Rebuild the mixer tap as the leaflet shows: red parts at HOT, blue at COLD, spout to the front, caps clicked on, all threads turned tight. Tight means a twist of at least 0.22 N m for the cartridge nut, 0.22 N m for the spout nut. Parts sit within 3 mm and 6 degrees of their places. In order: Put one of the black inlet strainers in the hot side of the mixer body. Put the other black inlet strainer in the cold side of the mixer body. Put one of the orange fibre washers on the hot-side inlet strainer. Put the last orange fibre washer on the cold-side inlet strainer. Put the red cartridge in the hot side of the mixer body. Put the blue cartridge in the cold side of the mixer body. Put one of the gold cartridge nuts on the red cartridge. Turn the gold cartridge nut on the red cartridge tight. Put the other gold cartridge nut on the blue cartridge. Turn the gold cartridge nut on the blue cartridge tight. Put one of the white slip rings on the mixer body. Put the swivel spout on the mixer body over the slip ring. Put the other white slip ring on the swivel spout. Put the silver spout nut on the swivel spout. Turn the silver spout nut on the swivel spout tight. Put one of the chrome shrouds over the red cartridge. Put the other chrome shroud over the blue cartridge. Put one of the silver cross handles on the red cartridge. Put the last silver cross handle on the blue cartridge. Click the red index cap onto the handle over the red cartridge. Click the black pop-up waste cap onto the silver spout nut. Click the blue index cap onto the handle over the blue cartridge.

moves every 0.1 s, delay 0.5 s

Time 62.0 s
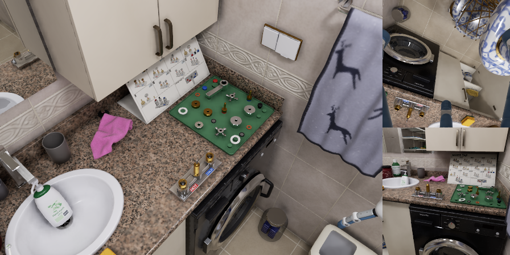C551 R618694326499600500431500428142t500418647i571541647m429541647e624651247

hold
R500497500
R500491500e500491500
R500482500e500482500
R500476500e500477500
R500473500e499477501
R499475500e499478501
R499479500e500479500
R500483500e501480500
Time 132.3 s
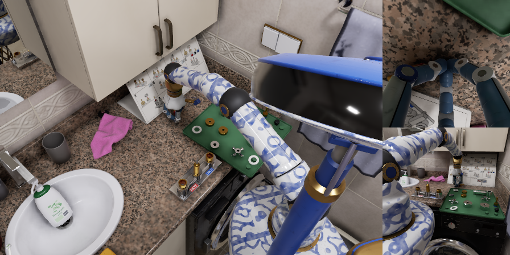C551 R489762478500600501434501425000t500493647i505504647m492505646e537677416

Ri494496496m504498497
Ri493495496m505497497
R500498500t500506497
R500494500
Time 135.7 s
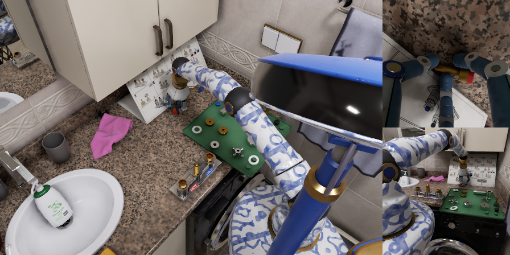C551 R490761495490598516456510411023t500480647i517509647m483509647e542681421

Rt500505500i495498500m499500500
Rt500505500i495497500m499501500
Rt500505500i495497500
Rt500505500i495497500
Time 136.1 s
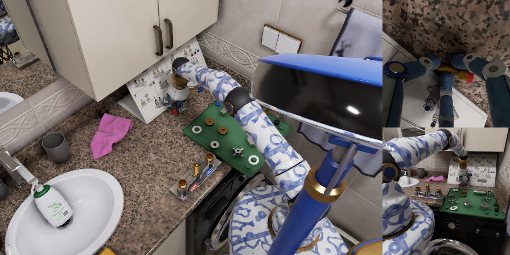C551 R490761495490598516456510411017t500483647i514508647m485508647e542681420

Rt500505500i495497500
Rt500501499i497498498m503498499
Rt500504497i494496495m508495496
Rt500502497i496497496m505497497
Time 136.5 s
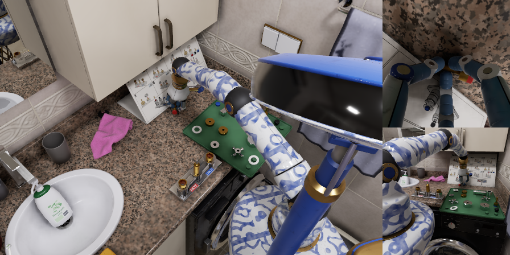C551 R490761495490598516456510411009t500490647i509506647m486508647e542681420

Rt500503498i495497497m505497498
Rt500504498m505498498
Rt500504499
Ri494497497
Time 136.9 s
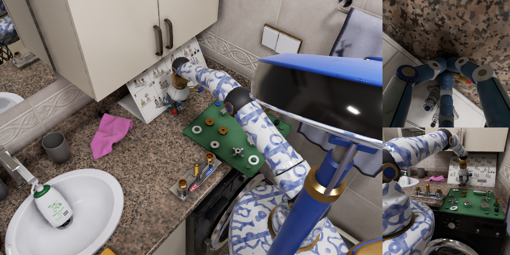C551 R490761495490598516456510411005t500492647i507504647m486508647e542681420

Rt500505498i493496496m505497498
hold
Rt500501499i497498498m503499499
Rt500493500i505503500m498502500
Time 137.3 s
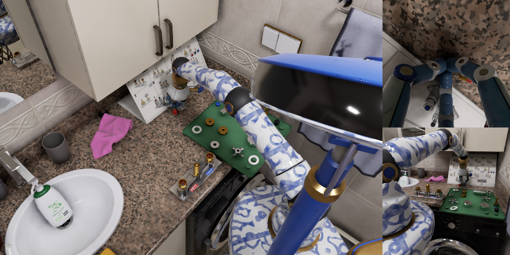C551 R490761495490598516456510411002t500493646i506504646m489506645e542681420

Rt500489500i510505500m494504501
Rt500489500i510506500
Ri507504501m494504502
Rm498502501
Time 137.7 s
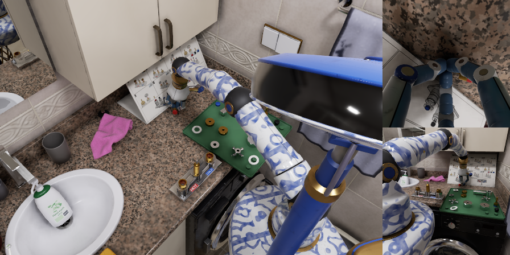C551 R490761495490598516456510411001t500493646i506504646m490505645e542681420

hold
R500499500
R500496500
R500491500501499500500m500499500
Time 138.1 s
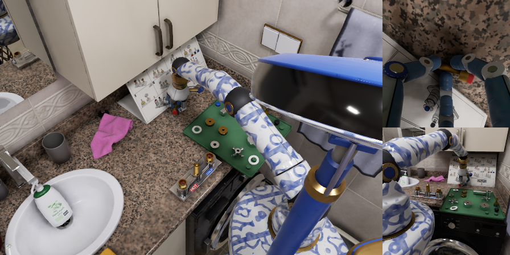C551 R490761495490598516456510411019t500482646i515508646m485509646e542681420

R500489500502494498500
R499489500504486495500
R497491502508477492500
R497494502510470489500
R497496502508473490500
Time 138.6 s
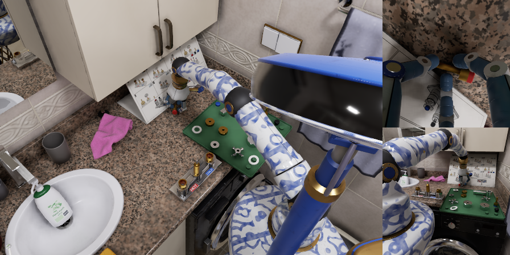C551 R490761495490598516456510411022t500481646i516509647m483510647e542680420

R497498502506481492500
R499499501503491496500
hold
hold
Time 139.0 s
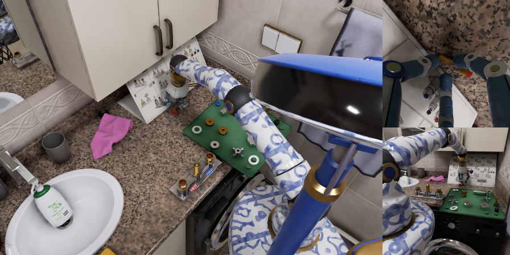C551 R490757496493598521476518405022t500481646i516509647m483509647e541677419

R500500500500500500500
R500501500
R500503501501502500500
R500505503501504500500
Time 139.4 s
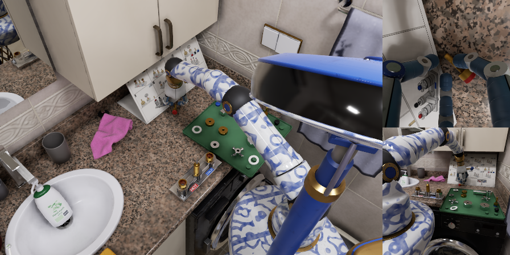C551 R489755496498596528507528404022t500481646i516509647m483509647e539676417

R499508504502506500500
R499510505502507500500
R500510503502506500500
R500508501501504500500
R500505500
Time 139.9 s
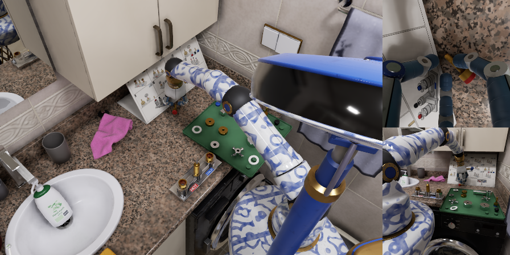C551 R489756497498596528506528404022t500481646i516509647m483509647e539676417

R500503500
hold
hold
Rt500502501i497499500m503499500
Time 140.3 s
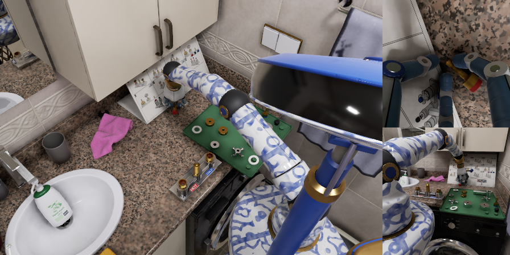C551 R489760498501595530498530405022t500481646i516509647m483509647e537680417

Rt500504501i495498500m505497500
Ri495497500
Rt500506500i495497500m505497500
Rt500503499i498498499m503498499
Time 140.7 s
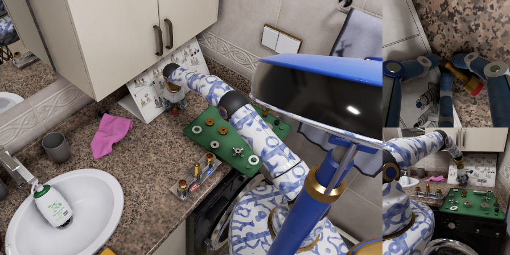C551 R489762498501595531496531405022t500481646i516509647m483509647e536681417

Rt500505498i495497497m506497497
Rt500501499i498499499m502499499
Rt500503499i496498498m505498498
hold
hold
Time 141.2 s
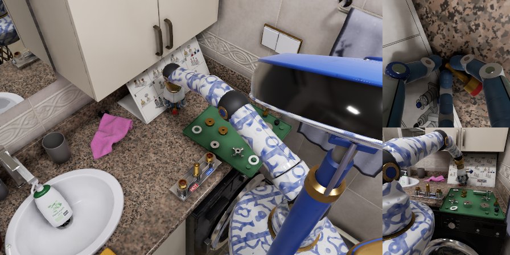C551 R489762498501595531496531405012t500485647i512507647m488507647e536681417

Rm502500499
Rt500498501i501501500m499501500
Rt500495501i504503501m496503501
Rt500494501m495504501
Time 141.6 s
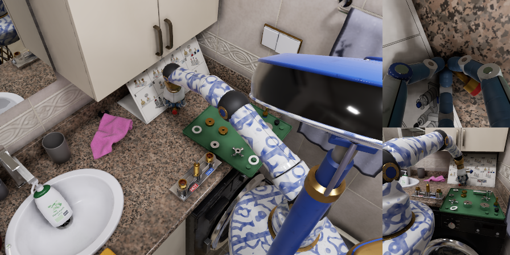C551 R489761498501595531496531405004t500489645i509505645m491504646e536681417

Ri504503502m495504502
Ri502502501m497502501
R500501500
R500502500
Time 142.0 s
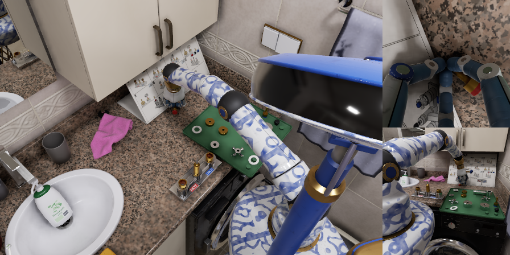C551 R489761498501595531496531405004t500489646i509504645m491504645e536681417

hold
R500502500
Rt500504500i496498500m504498500
hold
Rt500501500i499500500m501499500
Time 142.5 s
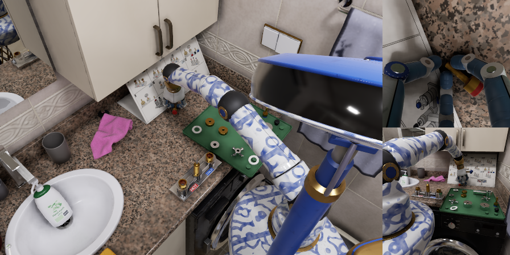C551 R489762498501595531496531405015t500484646i513507647m487508647e536681417

Rt500503498i495498497m505497497
Ri495498497
Rt500503499i494498498m506498498
Ri495498498
Rt500501500m505499498
hold
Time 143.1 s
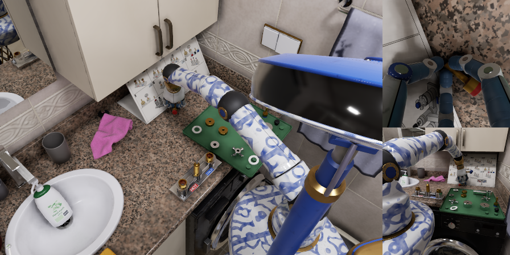C551 R489762498501595531496531405009t500487646i511506647m489506647e536682417

hold
R500499500
R500498500
R500497500
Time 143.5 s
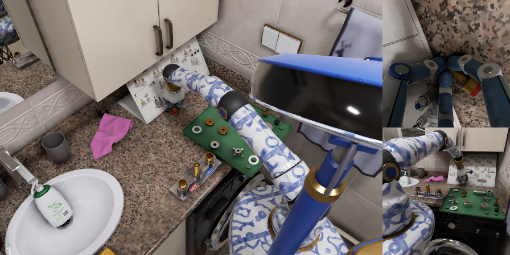C551 R489762498501595531496531405005t500490645i510504646m490504646e536682417

R500495499
R500494499t500501500
R500493498
R500492497
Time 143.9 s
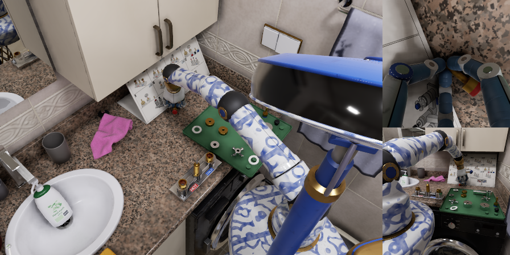C551 R489762498501595531496531405004t500490645i510504646m491504646e536682417

R500491496501500500500
R501492495501500501500
R501492495501500501500
R500492495501500501500
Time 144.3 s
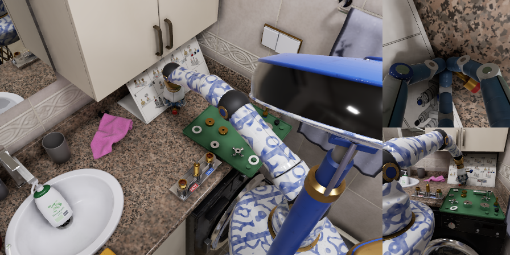C551 R489760498501595531496531405002t500491645i509503645m492504645e536680417

R499493494501500501500
R500494494
R500494493
R500495493
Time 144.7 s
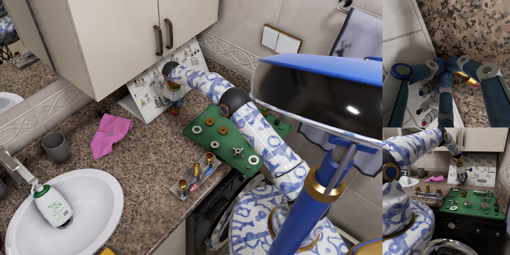C551 R489757497501595532496532405002t500491645i509503645m492504645e537676415

R500494493499500499500
R500495492i497499499m503499499
R499496492499500499500
R500497492499501499500t500499501i501501501m499501501
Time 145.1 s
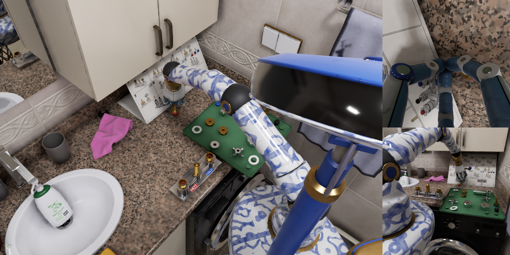C551 R489754494499594533496533406002t500491645i509503645m492504645e538670413

R500498493499501499500t500501500i499500500m501500500
R500499494499500499500t500498502i502502502m498502502
R500499495t500498501
R500499497m498501501
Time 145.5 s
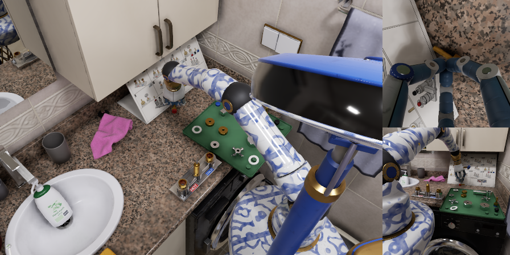C551 R488752491500595533496533406001t500491645i507503645m493504645e538667412

hold
hold
R500500500
hold
